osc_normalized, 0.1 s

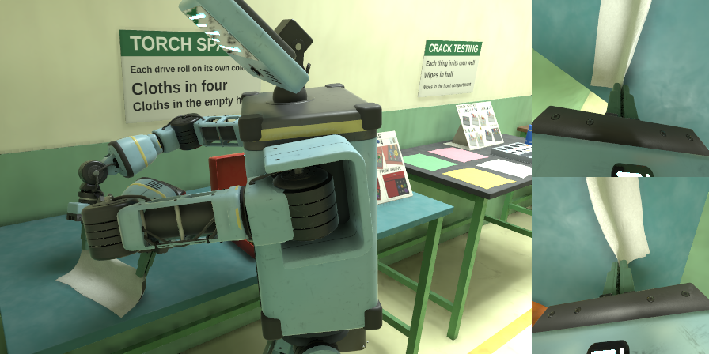R 545 -221 72, 6 32 -95, 57 76 29, 3. L 357 -85 73, 33 10 -94, -58 -76 -28, 2. Base. Camera 97 871 665, -5 -94 -32, -100 4 4

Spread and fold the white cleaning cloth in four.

[-0.007, -0.011, -0.019, 0.000, 0.000, 0.000, 0.94, -0.006, -0.015, -0.016, 0.006, 0.002, 0.000, 0.94, 0.000, 0.000, 0.000]
